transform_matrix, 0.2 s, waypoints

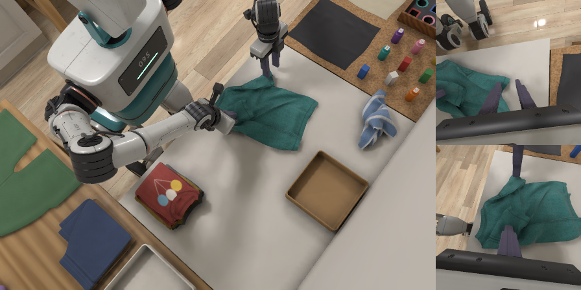R 385 59 20, 6 50 -86, 99 -14 -1, 0. L 416 268 39, 10 -1 -99, 15 99 1, 40. Base. Camera 692 -330 1065, -26 25 -93, 85 52 -10
right matrix: 0.121 0.991 0.063 0.385 0.856 -0.136 0.499 0.059 0.502 -0.007 -0.865 0.020; gripper: 0.000
left matrix: -0.983 0.153 0.101 0.416 0.153 0.988 -0.010 0.268 -0.101 0.006 -0.995 0.039; gripper: 0.040
base: 0.000 0.000 0.000

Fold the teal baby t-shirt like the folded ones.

right matrix: 0.123 0.991 0.061 0.385 0.858 -0.137 0.495 0.058 0.499 -0.008 -0.867 0.018
left matrix: -0.981 0.167 0.100 0.416 0.167 0.986 -0.012 0.268 -0.100 0.005 -0.995 0.023
